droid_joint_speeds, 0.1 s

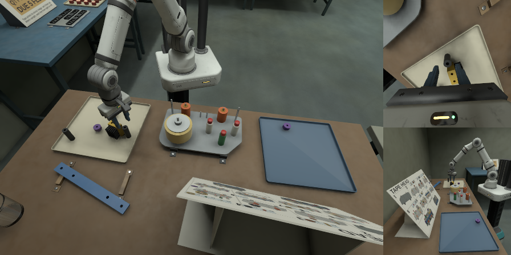R joints 42 27 109 0 45 -80, 433 -331 109, 0 0 -100, 63 -78 0, 40. Torso joints 585. Base. Camera 980 -186 721, -59 16 -79, 24 97 2

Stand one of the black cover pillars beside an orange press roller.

[0.01, 0.04, 0.02, 0.00, -0.06, -0.01, 0.63, 0.000, 0.000, 0.000, 0.00]
